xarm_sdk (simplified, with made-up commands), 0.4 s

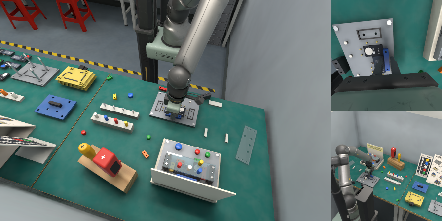R 145 -472 854, 0 0 -100, -2 -100 0, 20. Base. Camera 184 -849 1440, -11 55 -83, 97 26 4
arm.set_servo_cartesian([144.8, -471.7, 854.5, 179.8, 0.0, -0.9])
arm.set_gripper_position(152)
base.move(0.0, 0.0, 0.0)

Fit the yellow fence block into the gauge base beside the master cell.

arm.set_servo_cartesian([108.1, -467.4, 877.5, 179.7, 0.0, 12.0])
arm.set_gripper_position(192)
base.move(-0.1, 0.0, 0.0)
